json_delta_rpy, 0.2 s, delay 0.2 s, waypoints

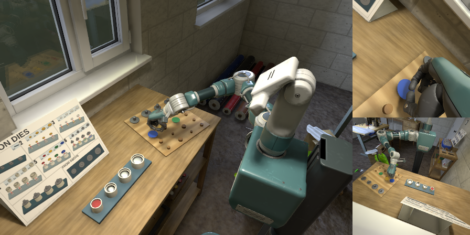R 540 -222 69, 0 0 -100, 100 2 0, 0, tips 17 37 107, 19 53 108, 6 43 74, -10 40 66, -21 39 59. Base. Camera 118 525 889, 30 -70 -65, -90 -44 6

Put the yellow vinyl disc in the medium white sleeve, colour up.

{"arm": {"position": {"x": 5.1, "y": -33.0, "z": 0.2}, "rotation": {"roll": -6.0, "pitch": 1.2, "yaw": -19.1}, "grip": 0.29, "thumb": {"thumb_x": -2.2, "thumb_y": -18.6, "thumb_z": 0.5}, "index": {"index_x": -2.9, "index_y": 24.1, "index_z": -0.6}, "middle": {"middle_x": -0.1, "middle_y": 0.1, "middle_z": 0.2}, "ring": {"ring_x": -0.1, "ring_y": -0.5, "ring_z": -0.4}, "little": {"little_x": 0.3, "little_y": 0.0, "little_z": 0.0}}}
